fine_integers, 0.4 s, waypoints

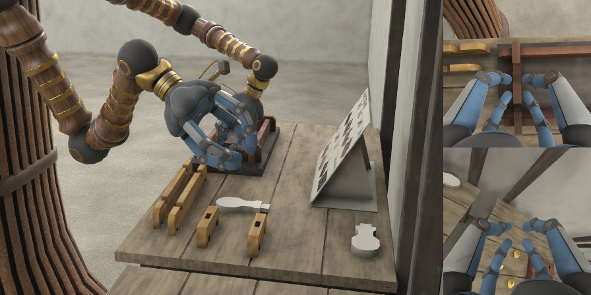R 681 -398 1122, 80 -21 -57, -25 -97 1, 40, tips 0 -30 179, 30 0 179, 0 30 178, -30 0 178. L 491 376 876, -41 0 -91, -63 72 29, 40, tips 0 29 179, 29 0 179, 0 -30 179, -29 0 179. Base. Camera 883 -1448 1500, -21 92 -33, 97 22 0
68053,-39784,112229,26530,-3201,13943,3981,0,-2963,17864,2972,-10,17877,23,2977,17838,-2956,-31,17848,49146,37614,87647,10172,-25410,-2229,3955,0,2948,17885,2937,-41,17851,21,-2967,17875,-2921,31,17867,0,0,0

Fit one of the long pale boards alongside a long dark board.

68020,-39791,112249,26679,-3181,13922,3974,0,-2875,17811,2924,62,17841,10,2936,17843,-2949,-17,17835,48274,35273,90180,10903,-27011,-1674,3974,0,2900,17825,2957,-51,17875,58,-2946,17890,-2925,15,17892,14,3,-2
